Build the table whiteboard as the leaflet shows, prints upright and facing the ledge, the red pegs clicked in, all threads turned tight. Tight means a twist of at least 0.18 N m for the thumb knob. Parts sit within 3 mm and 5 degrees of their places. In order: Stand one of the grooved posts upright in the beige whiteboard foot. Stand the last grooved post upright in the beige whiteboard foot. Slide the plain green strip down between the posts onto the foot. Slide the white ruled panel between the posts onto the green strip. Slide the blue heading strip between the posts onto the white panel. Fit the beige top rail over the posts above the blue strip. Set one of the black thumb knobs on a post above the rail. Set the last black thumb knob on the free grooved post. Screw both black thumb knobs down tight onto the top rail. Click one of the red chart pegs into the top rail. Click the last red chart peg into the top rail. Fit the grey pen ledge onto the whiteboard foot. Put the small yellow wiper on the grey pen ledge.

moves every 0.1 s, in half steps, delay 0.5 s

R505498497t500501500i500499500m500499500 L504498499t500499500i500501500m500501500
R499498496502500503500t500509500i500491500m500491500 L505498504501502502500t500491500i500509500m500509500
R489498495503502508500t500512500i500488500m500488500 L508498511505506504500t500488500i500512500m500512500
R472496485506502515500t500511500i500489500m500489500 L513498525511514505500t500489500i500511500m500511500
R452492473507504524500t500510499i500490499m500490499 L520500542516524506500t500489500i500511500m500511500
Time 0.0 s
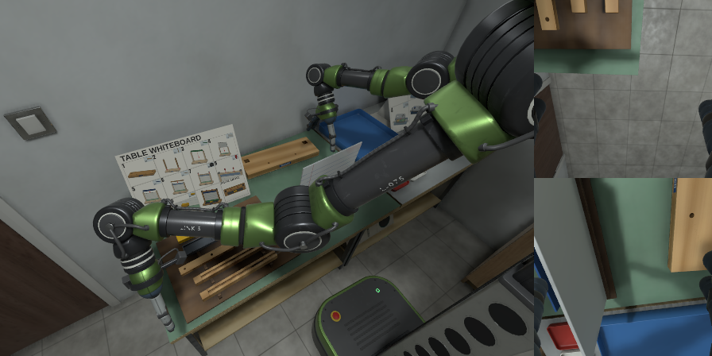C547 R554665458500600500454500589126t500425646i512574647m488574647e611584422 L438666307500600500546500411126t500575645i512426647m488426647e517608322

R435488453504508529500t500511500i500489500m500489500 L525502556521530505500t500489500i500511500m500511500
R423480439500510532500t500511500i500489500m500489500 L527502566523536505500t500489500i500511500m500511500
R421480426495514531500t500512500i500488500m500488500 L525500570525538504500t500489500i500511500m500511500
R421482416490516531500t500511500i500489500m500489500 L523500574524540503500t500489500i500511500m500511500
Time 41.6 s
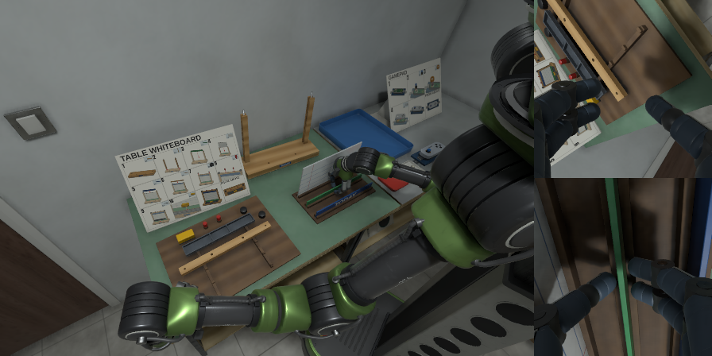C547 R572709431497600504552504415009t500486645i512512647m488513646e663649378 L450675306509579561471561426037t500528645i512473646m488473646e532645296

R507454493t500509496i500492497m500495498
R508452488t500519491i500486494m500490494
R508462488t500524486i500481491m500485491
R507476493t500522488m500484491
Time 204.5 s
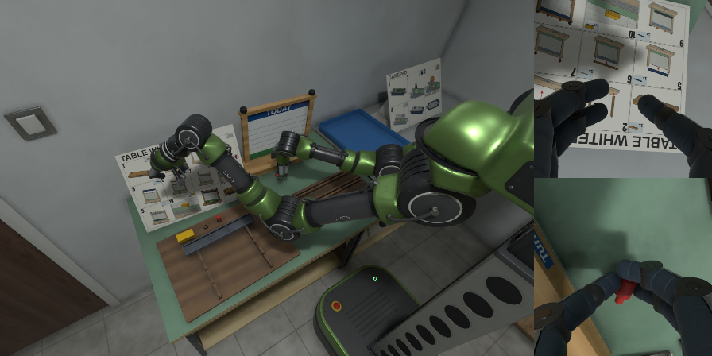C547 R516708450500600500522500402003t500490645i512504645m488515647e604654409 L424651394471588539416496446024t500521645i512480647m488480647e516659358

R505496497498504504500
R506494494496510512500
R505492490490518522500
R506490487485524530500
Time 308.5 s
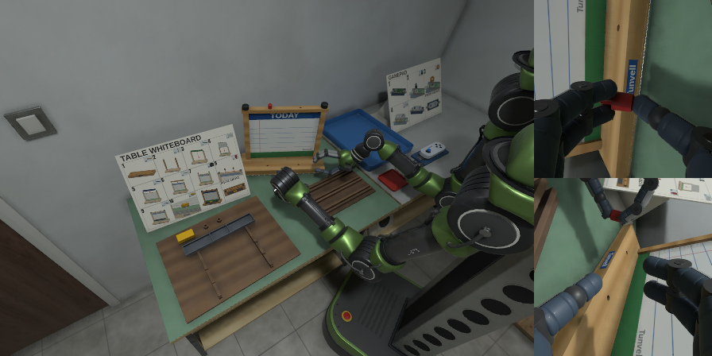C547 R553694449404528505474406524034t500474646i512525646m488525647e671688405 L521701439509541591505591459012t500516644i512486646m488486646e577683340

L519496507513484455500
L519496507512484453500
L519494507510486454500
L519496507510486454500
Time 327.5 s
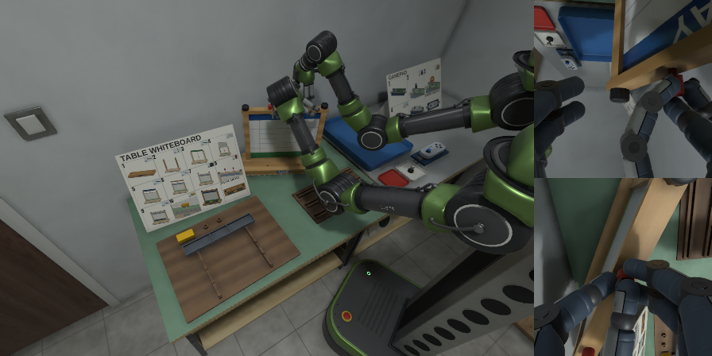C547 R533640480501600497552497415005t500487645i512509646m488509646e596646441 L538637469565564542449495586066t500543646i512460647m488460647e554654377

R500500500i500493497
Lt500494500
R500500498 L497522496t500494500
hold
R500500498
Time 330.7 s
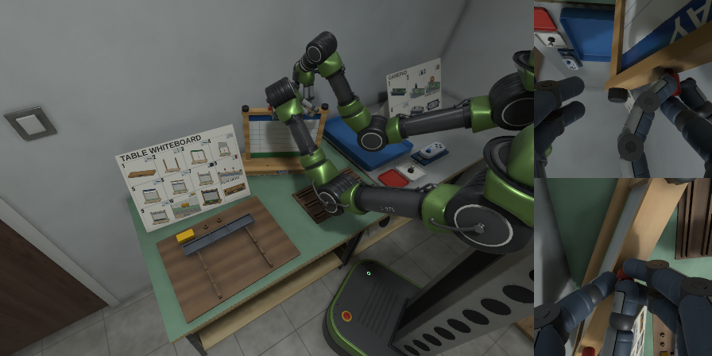C547 R533640478501600497552497415005t500487646i512509646m488509646e595647440 L538637468565563542449495586064t500541646i512460647m488460647e554654376

L497530496
hold
hold
R502502500 L497530494
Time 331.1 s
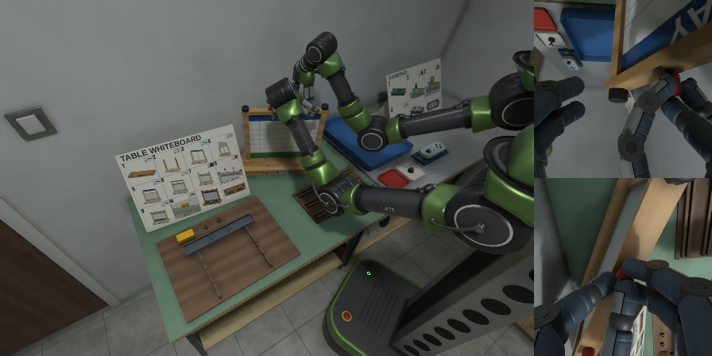C547 R533640478501600498552497415005t500487646i512509646m488509646e595647440 L538637468565563542449495586065t500542646i512460647m488460647e554655376

L497532494
L499532492t500498501
R502502500 L499534492
R502504500 Lt500497501
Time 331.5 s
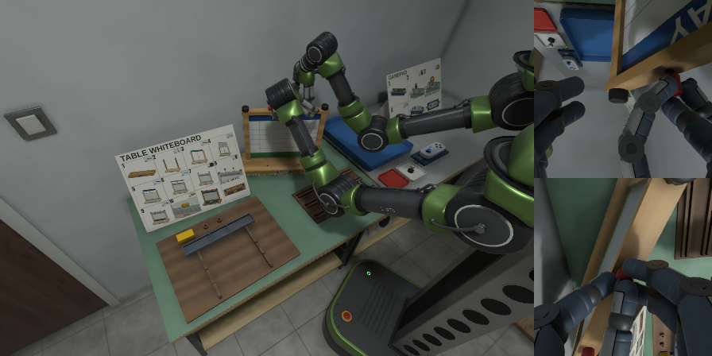C547 R533640478501600498552497415005t500487646i512508646m488509646e596647440 L538638468565563542449494586065t500542645i512460647m488460647e554655375

L497534494t500496501
L495536495t500495500
R500504500 L493536495t500494500
L491536495
Lt500493501
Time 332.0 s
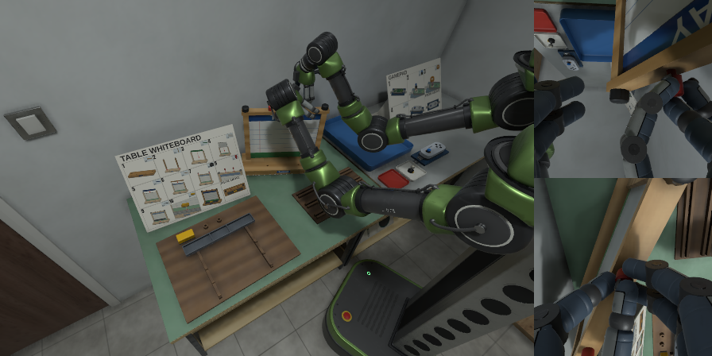C547 R533640478501600498552498415005t500487646i512508646m488509646e596647440 L538638467565563543450494586066t500544645i512460647m488460647e554656375

R500506502
L495534497t500492501
Ri500497499
Lt500492500
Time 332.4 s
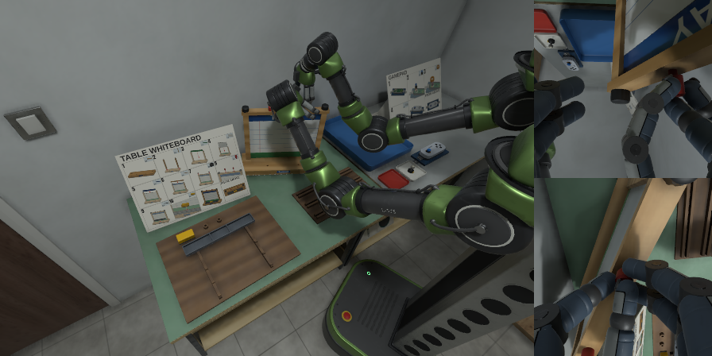C547 R534640478501600497552498415005t500487645i512508646m488509646e596647440 L538638467565563543450493586067t500544645i512460647m488460647e555656375

Lt500492500
Lt500491500
hold
Lt500491500
R502504500 L497536494
Lt500490500
R502504498 L497536492
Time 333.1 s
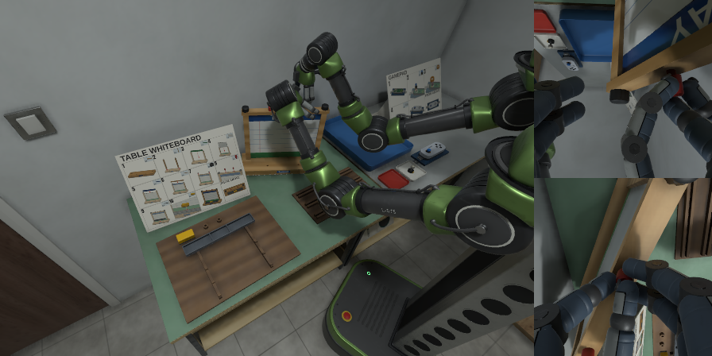C547 R533640478501600497552497415005t500487645i512509646m488509646e596647440 L538638467565563543450493586066t500543646i512460647m488460647e554656375

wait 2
R502504498 L497534492t500490499
R499504496 L494534491t500490499
Lt500490499
R499502496t500509496i500495498 L494532491
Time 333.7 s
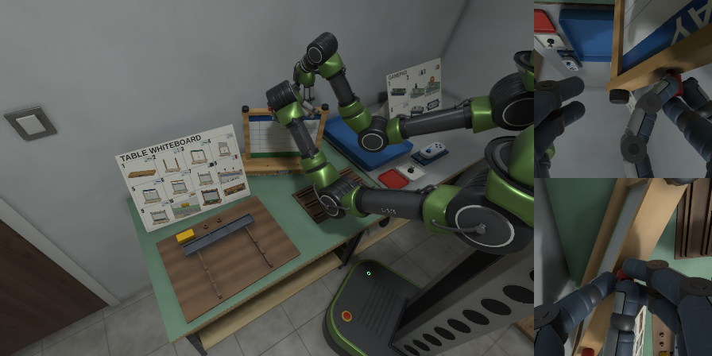C547 R533640478501600497552498415005t500487645i512509646m488509646e596647440 L538638467565563543450492586066t500543646i512460647m488460647e555656374

Lt500491500
hold
hold
R502496500 L499528496t500492500
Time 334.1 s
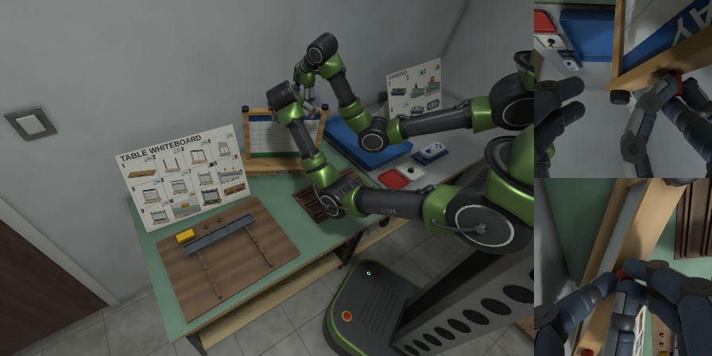C547 R534641478501600497552497415005t500487645i512509646m488509646e596647439 L538638467565563543450493586065t500542645i512460647m488460647e555656374

R502496502 L500528500t500492501
R503496506 L501528504
R501496508 L501528506
R502496512 L501528508t500494500
R502496514 L502528510
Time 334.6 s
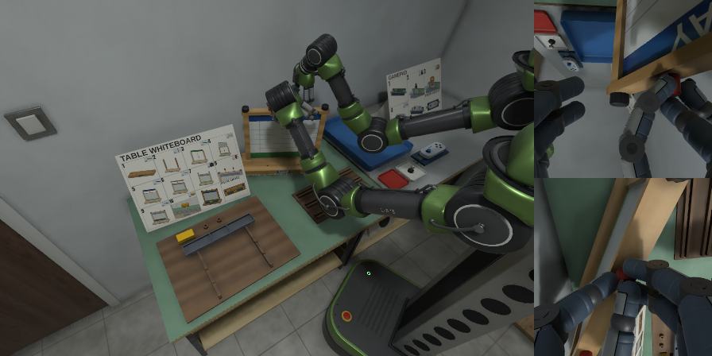C547 R533641477501600497552497415004t500488645i512509646m488510647e596648439 L538639467565563543449494586064t500541645i512460647m488460647e555656374

R500496514 L502528510t500496500
R500496514 L502526510t500497501
L503520508t500498501
L503514506t500498501
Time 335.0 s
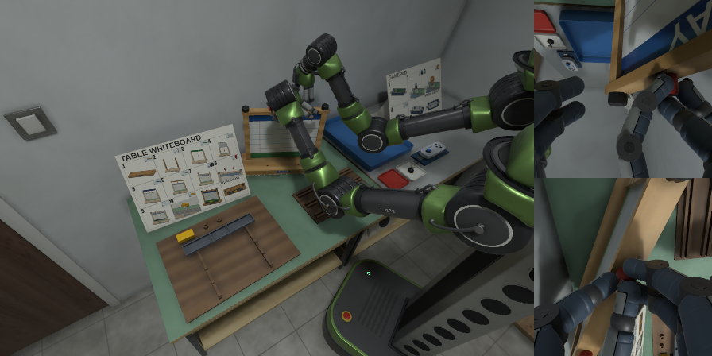C547 R533641478501600497552497415004t500488645i512509646m488510647e596648439 L537639468565563543449494586061t500539646i512460647m488460647e555656375

R503496504 L505506503t500499501
L505498503
L507492503
L506488501t500500499
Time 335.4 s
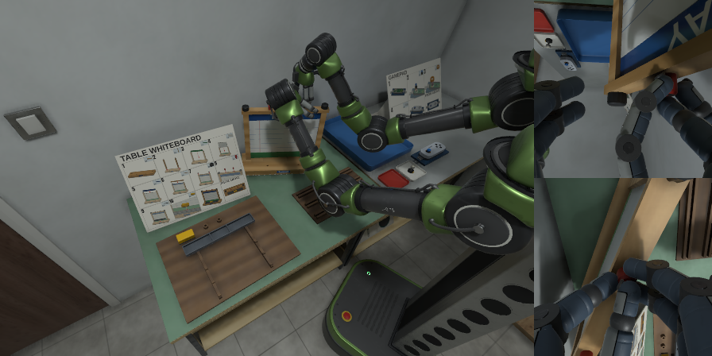C547 R533641479501600497552497415004t500488645i512509646m488510647e596647440 L537639469565563543449495586061t500539645i512460647m488460647e554655376

L506486501t500501499
L504484497t500502499
L497484494t500503500
R502494498t500508497m500493497 L490482490
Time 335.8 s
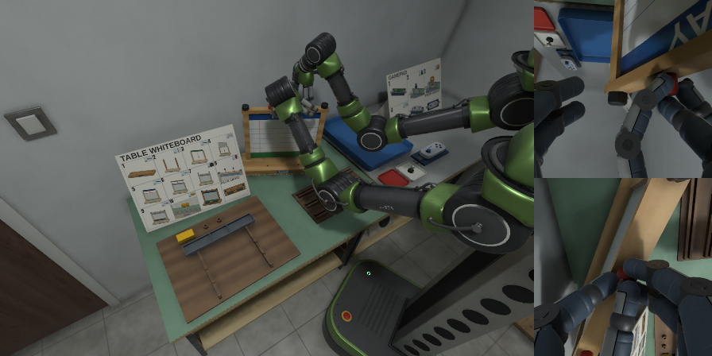C547 R533641480501600497552497415004t500488645i512509646m488510647e596647441 L537638470565564541448497586061t500539646i512460647m488460647e554653377

L481476485
L477472482
R502492498 L477472482
L481478483
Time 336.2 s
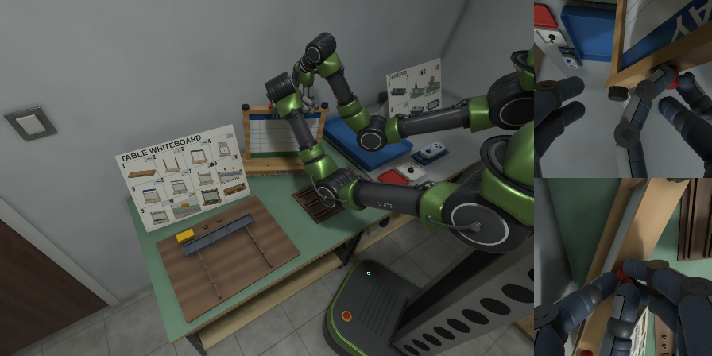C547 R533641480501600497552497415004t500488645i512509646m488510647e596647441 L538636471565564540448500586062t500540645i512460647m488460647e554652378

L488486488
hold
hold
hold
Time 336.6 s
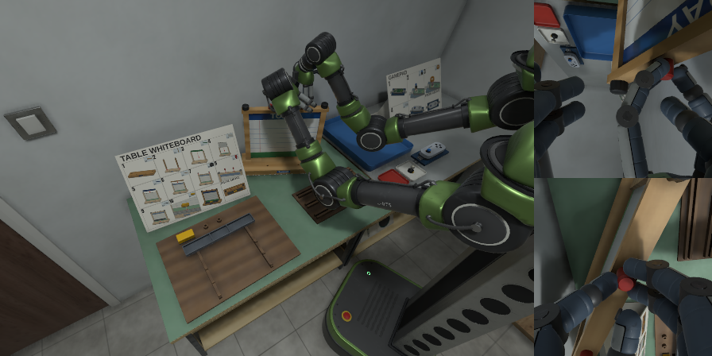C547 R533641480501600497552497415005t500488645i512509646m488510647e596647441 L534632469566564540448500586064t500541646i512460647m488460647e551650378

hold
hold
R504496499 L499496496
R504498499t500506498i500496499m500494498 L495492495
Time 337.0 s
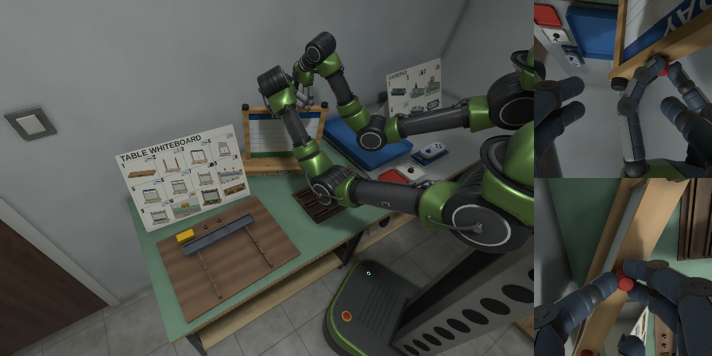C547 R533641480501600497552497415005t500488645i512509646m488510647e596647441 L532630467566564539448500586064t500541646i512460647m488460647e549648378

Rt500502499i500499499m500498499 L488486490
R504496499t500499500i500501500m500501500 L484480487
R504490499t500498500i500502500m500502500 L481478485
R504482499t500497500i500503500m500503500 L481478483
R504472499t500496500i500504500m500504500 L481478485
R506466501t500490500i500512500m500512499 L481478485
R509466503t500492500m500510499 L484480489
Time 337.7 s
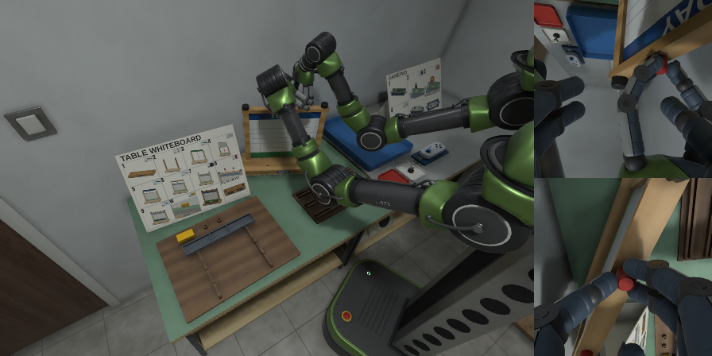C547 R533641480501600497552497415005t500487645i512509647m488510647e596647441 L531629467566564539448500586064t500541646i512460647m488460647e549647378

R511472504i500508500 L486484490
R509482503 L493490493
hold
hold
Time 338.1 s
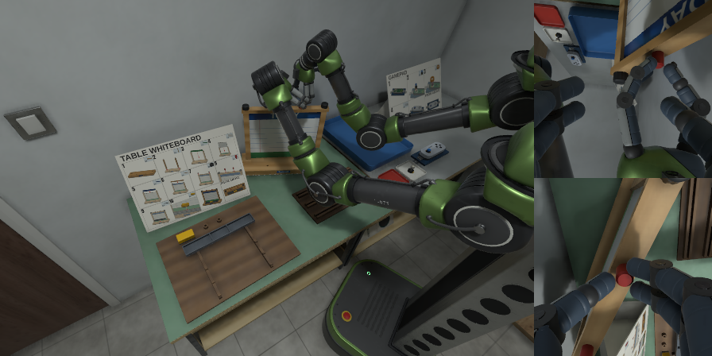C547 R533639480501600498552497415012t500484645i512512647m488513647e595646441 L528626464566564540448500586064t500541646i512460647m488460647e546645378

hold
hold
L497504484500496500500t500504500i500496500m500495500
R501498496t500504500i500495500m500497500 L492510467498490500500
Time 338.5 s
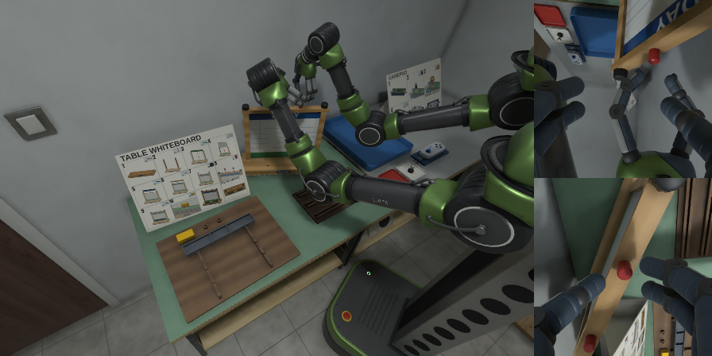C547 R535634481501600498552497415029t500476645i512522647m488523646e594643443 L525623463566564540448500586064t500541646i512460647m488460647e544643378

R493498485500498500500m500496500 L483520436494482501500m500496500
R482500467500496500500t500504500i500495500 L477528411490476502500
R467502439502492500500t500504500i500496500m500496500 L469534390488470502500t500501500
R454508410502490498500m500496500 L467538380488468500500
R451516389502486498500t500503499i500497499m500498500 L465540376486466500500
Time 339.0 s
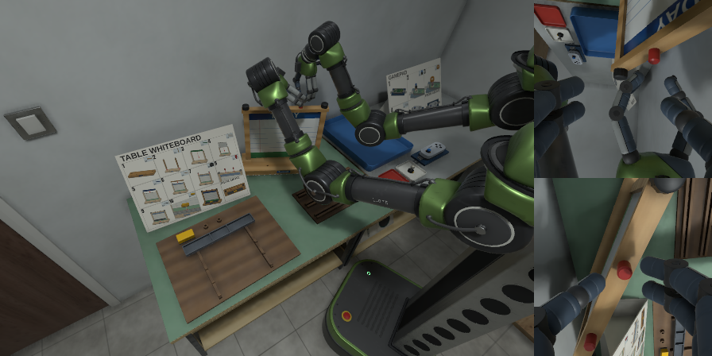C547 R535634481501600497552497415030t500476645i512523647m488523646e594643443 L525623462565564540448500586065t500542646i512459647m488459647e544643377

R453524378502486498500t500501500i500499500m500498500 L464542374486466500500
R460534373502486500500t500502499i500498499 L464542374486466502500
R468542372502488500500t500500501i500501500 L465542376486466502500
R476552372502488500500t500502500i500498500m500499500 L465542376486466502500
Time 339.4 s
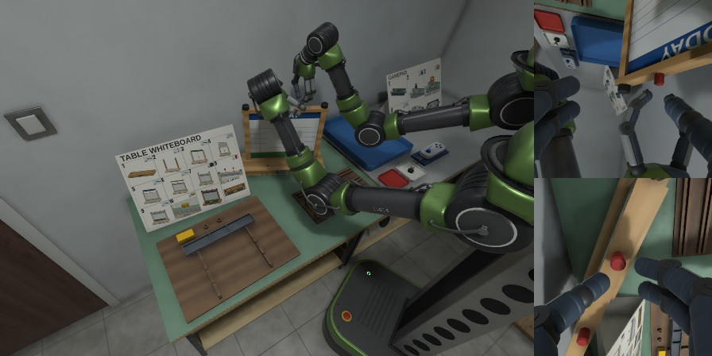C547 R532634477501600498554497416021t500481645i512518647m488519646e593643440 L521628450559567545438503578072t500545646i512456647m488456647e544651370

R482556373500488500500t500499501i500501501 L467542378486466500500
R487562374500490500500 L467542378484466501500
R487564376500490500500i500501500 L467542378484464501500
R485568379500490500500 L465540378486464502500
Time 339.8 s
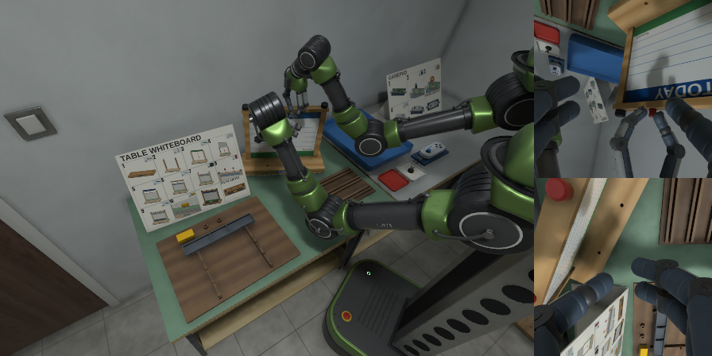C547 R524638458503600499560497420016t500483645i512515646m488517646e590645429 L514635429550570551423508564072t500545646i512456647m488456647e545661358

R484570381500488500500 L467540378486466502500
R482570381500488500500 L467540378486466502500
R478572384500488500500 L467542380484466501500
R474570385500488502500 L465542380486466500500
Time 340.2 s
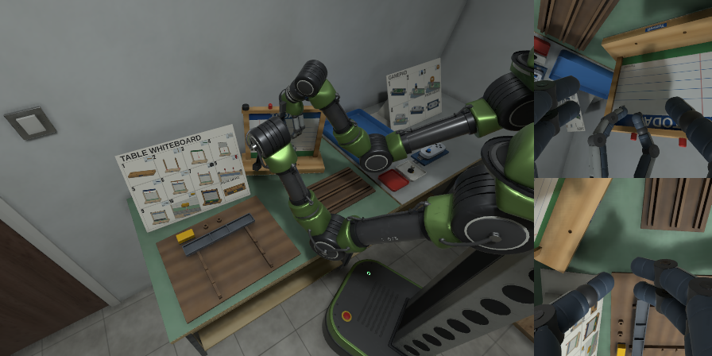C547 R520647437503600500565498424015t500483645i512515647m488516646e592651416 L508642409538575554412512546072t500545646i512456647m488456647e547668347

R472572385498488502500 L465542380486466500500
R472570383499488504500 L465542378486466502500
R474568381498488502500 L465540378484464503500
R477566380499490504500 L467540378484464503500
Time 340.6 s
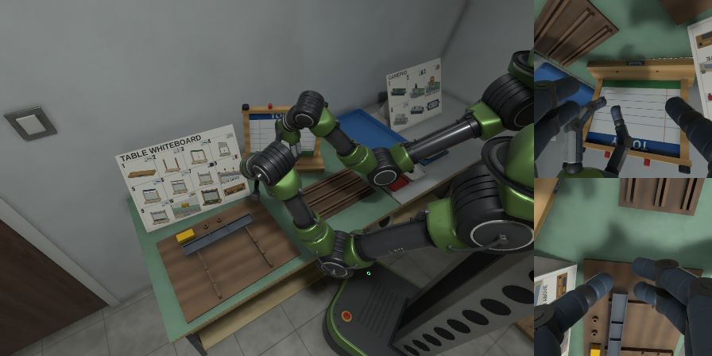C547 R517659416503600501570498428016t500483646i512516647m488516646e595656405 L501649388526579555404513526072t500545646i512456647m488456647e551673336

R479564380499490504500 L467540380486464502500
R483564379499492504500 L467542380486466502500
R485564379498492502500 L465542380486466502500
R490562382498494502500 L465542380484466501500
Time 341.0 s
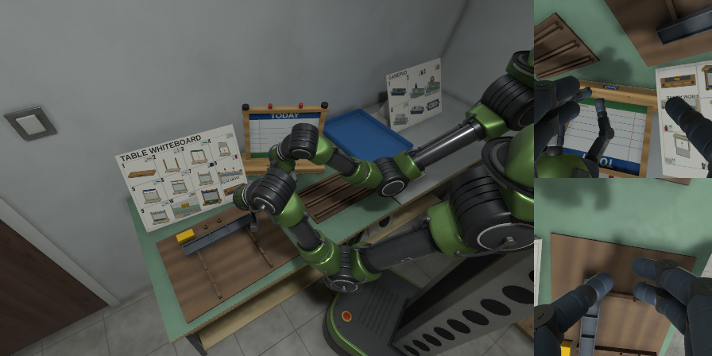C547 R512671397503600501575499433016t500483646i512516647m488516646e598658396 L495657368515583553401515506072t500545646i512456647m488456647e555676328

R493558390498494502500 L465542380484464501500
R495546410 L465540380484464503500
R497534436500496502500 L465540380486464502500
R500518464 L468538384486466502500
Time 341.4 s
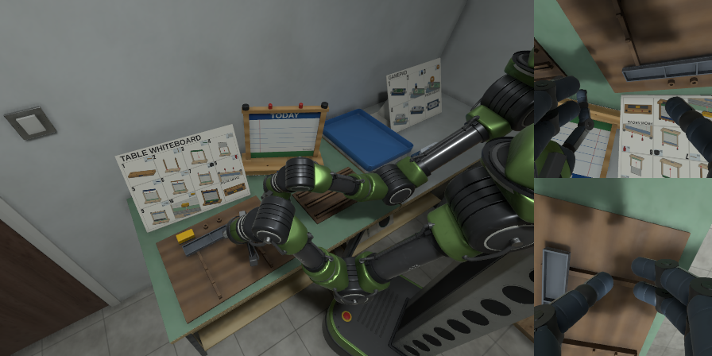C547 R508682377501600501578499438016t500483646i512516647m488516646e599657388 L488664347504587549402513484072t500545646i512456647m488456647e559679321

L469536392488468502500
L477530413488474502500
L483522436492482501500
L492512465494490501500
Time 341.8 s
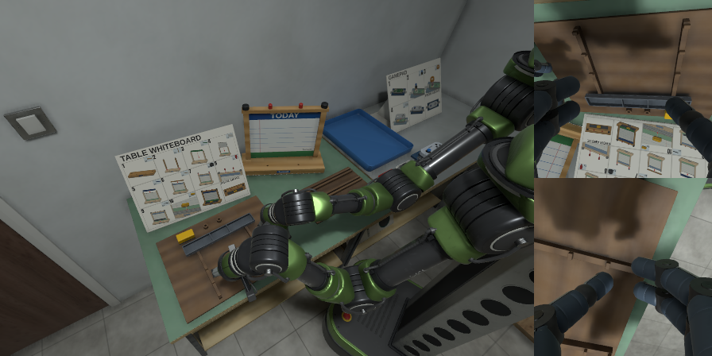C547 R506692358501600500580500441016t500483646i512516647m488516646e599653379 L482671327495591541407511464072t500545646i512456647m488456647e561680316

L497504484
hold
hold
hold
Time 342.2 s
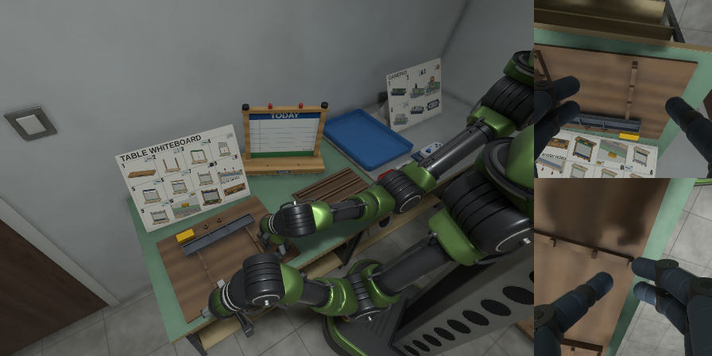C547 R505695353500600501581500441016t500483646i512516647m488516646e598652377 L476678308487593533416507447072t500545646i512456647m488456647e562680312

hold
hold
L502496502
R504498501 L505496503
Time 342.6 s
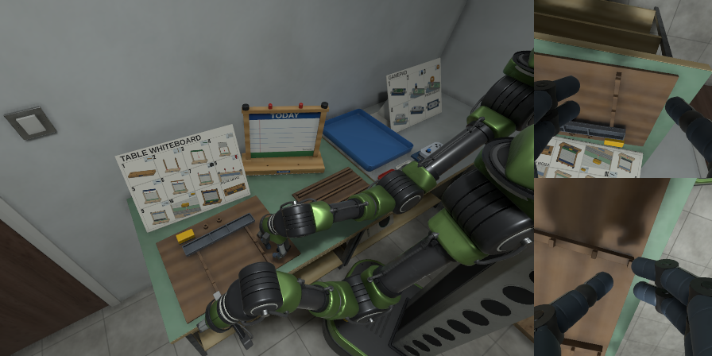C547 R505695353500600501581500441016t500483646i512516647m488516646e598652377 L475680303485594530418506443072t500545646i512456647m488456647e563680311

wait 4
B500502498
B502509492
B504520483
L498500498 B507530474
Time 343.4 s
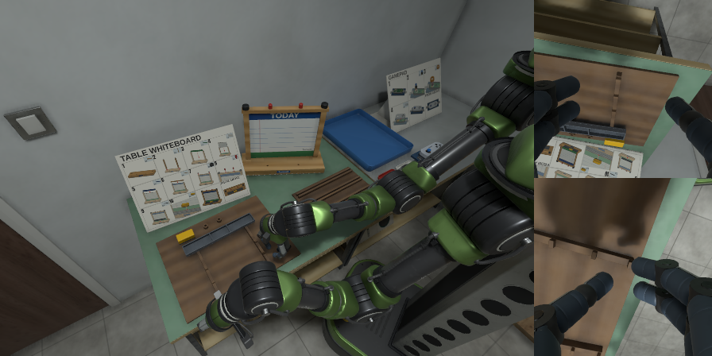C547 R506695353500600501581500441016t500483646i512516647m488516646e598652377 L475679304485594530418505443072t500545646i512456647m488456647e563681311

B509539466
B512546459
B513552454
B514555451
B514556450
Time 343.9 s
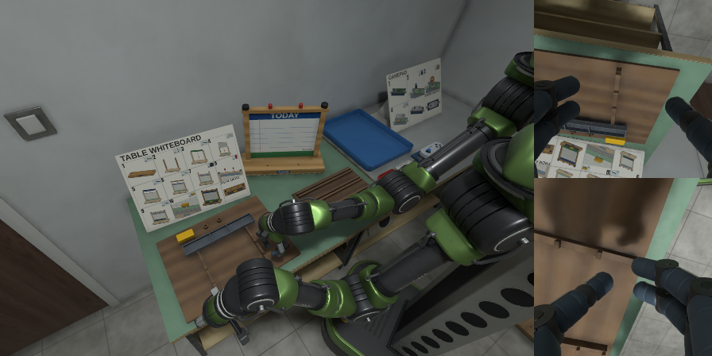C547 R504694355500600500580500440016t500483646i512516647m488516646e596652376 L472679306486594530417505445072t500545646i512456647m488456647e559681311

B514556450
B513553453
B512549457
B511543462
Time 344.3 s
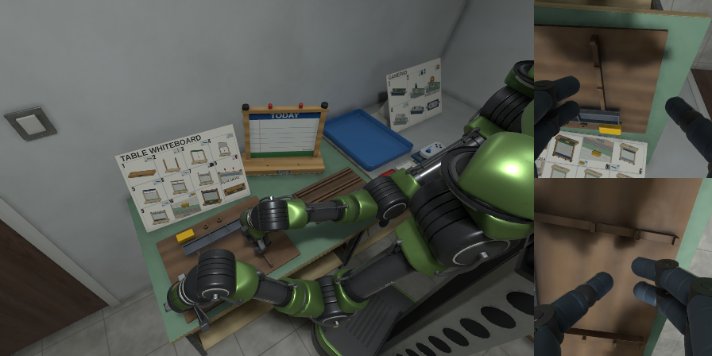C547 R489695359500600501572500431016t500483646i512516647m488516646e584652370 L451679314490594532411506455072t500545646i512456647m488456647e540680310

B509535468
B506525477
B503515486
hold
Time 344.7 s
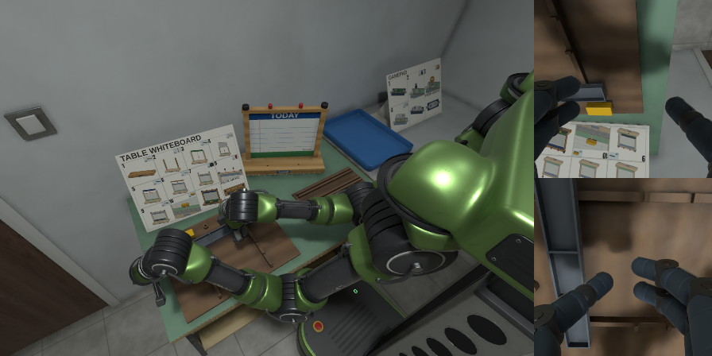C547 R473695368500600501562500421016t500483646i512516647m488516646e569652365 L429679329494594533405506468072t500545646i512456647m488456647e516680311

hold
hold
hold
hold
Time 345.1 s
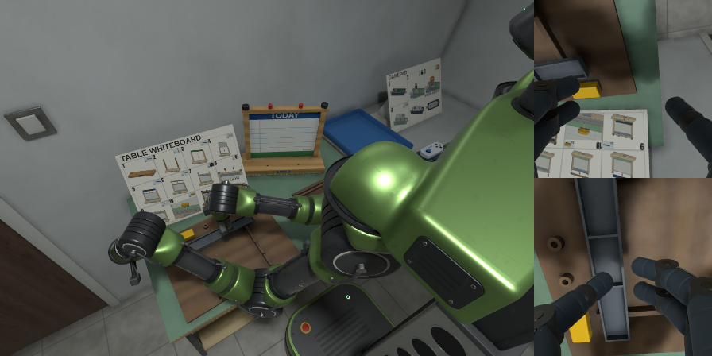C547 R462695375501600501554500416016t500483646i512516647m488516646e558652363 L415680340498594533403506477072t500545646i512456647m488456647e500680315

hold
hold
hold
hold
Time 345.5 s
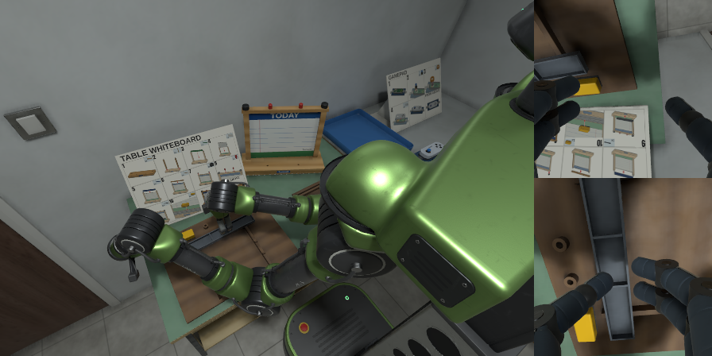C547 R463694375500600501553500415016t500483646i512516647m488516646e557652363 L415679341498594533403505478072t500545646i512456647m488456647e499681315

hold
hold
R501512497
R500528493
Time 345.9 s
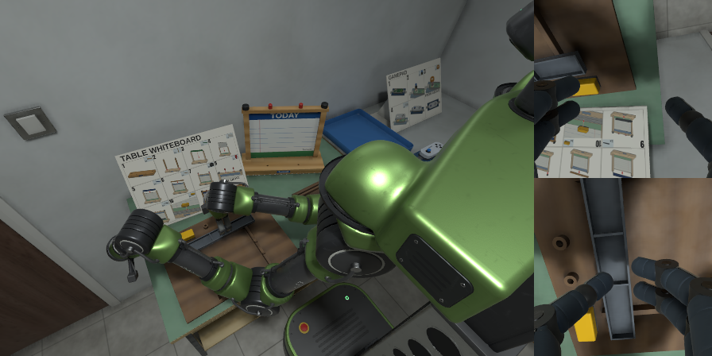C547 R462695375500600501553500415016t500483646i512516647m488516646e557652362 L414679341498594533403506478072t500545646i512456647m488456647e499680315

R498548489
R498558489
R499558491
R501550494
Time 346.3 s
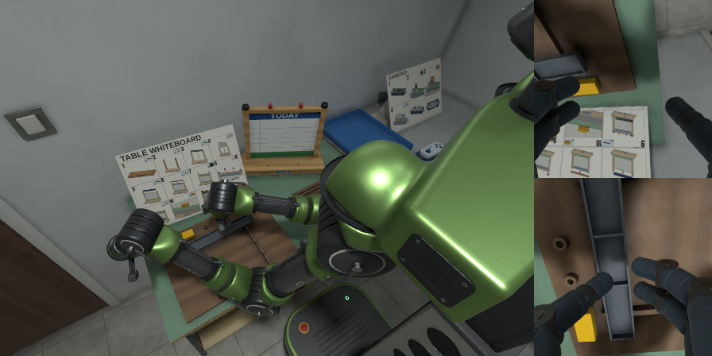C547 R462695375500600501553500415016t500483646i512516647m488516646e557652362 L415679341498594533403505478072t500545646i512456647m488456647e499680315

R502536499499498503500
R503526501
R503514501
R504506500500500500500
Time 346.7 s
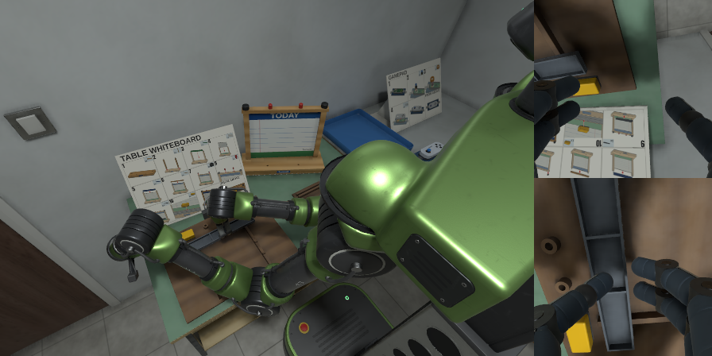C547 R461701374501600501553500415016t500483646i512516647m488516646e557652362 L415679341498594533403505478072t500545646i512456647m488456647e499680315

hold
Rt500504500i500496500m500497500
Rt500505500i500495500m500496500
Ri500495500
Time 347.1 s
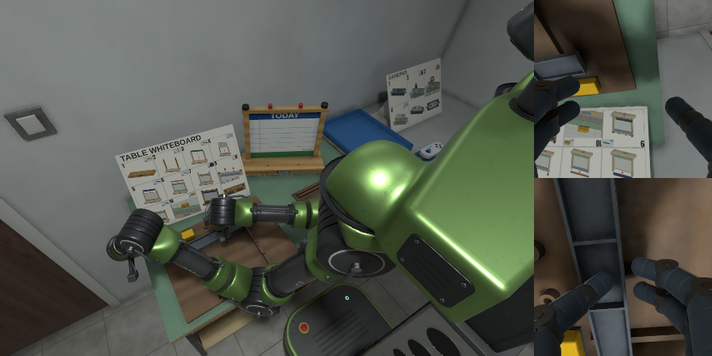C547 R461709374500600500554500416016t500483646i512516647m488516646e557652362 L414679341498594533403505478072t500545646i512456647m488456647e499680315

R503502498t500505500i500495500m500496500
Rt500505500i500499500m500496500
Rt500505500m500496500
Rt500505500m500501500
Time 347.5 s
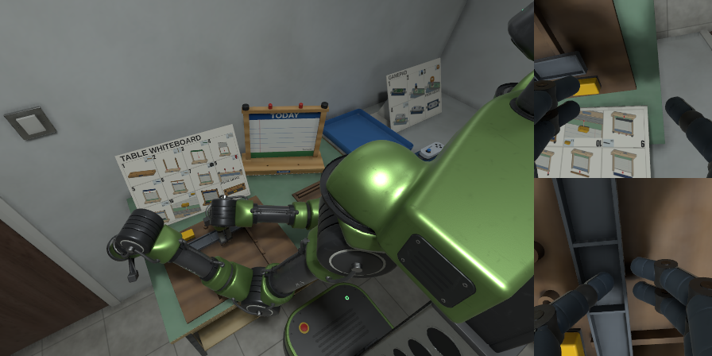C547 R461709374500600501554501416013t500484645i512514647m488515646e557652362 L415679341498594533403505478072t500545646i512456647m488456647e499680315

Rt500502499i500496499m500498499
Rt500509495i500490496m500491496
R504502500t500515491i500484493m500485494
Rt500517490i500484492m500484493
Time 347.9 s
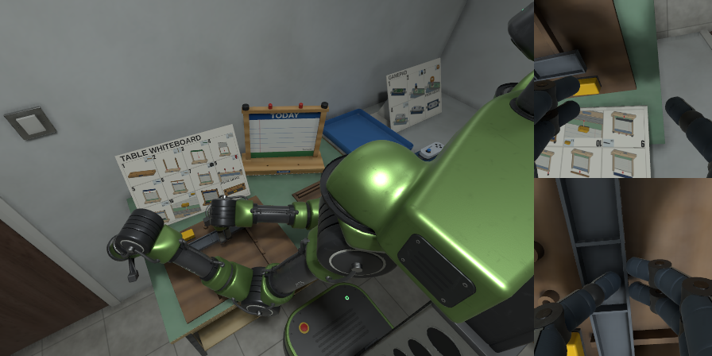C547 R461709374500600501554501416004t500490645i512511647m488511647e557652362 L415679341498594533403505478072t500545646i512456647m488456647e499680315

R503494501
R503484501i500485493
R503468501
R502454499
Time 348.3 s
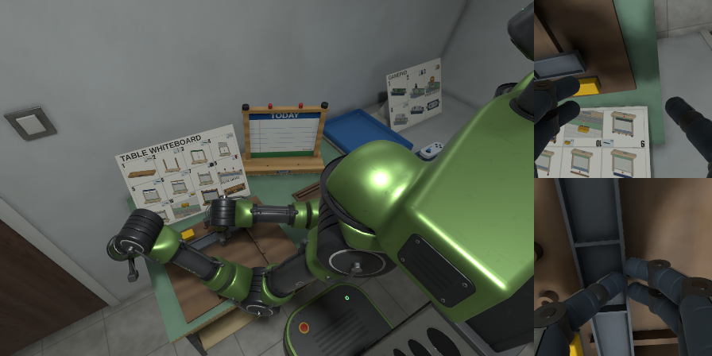C547 R461709374500600500554500416000t500494644i512510646m488510646e557652362 L415679341498594533403505478072t500545646i512456647m488456647e499680315

R503448498
R503452498
R503466498
hold
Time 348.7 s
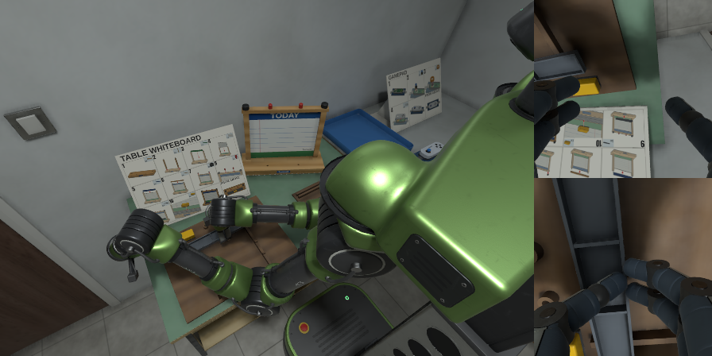C547 R461708374500600500554500416000t500495643i512509646m488509646e557652362 L414679341498594533403505478072t500545646i512456647m488456647e499680315

R503492501
hold
hold
hold
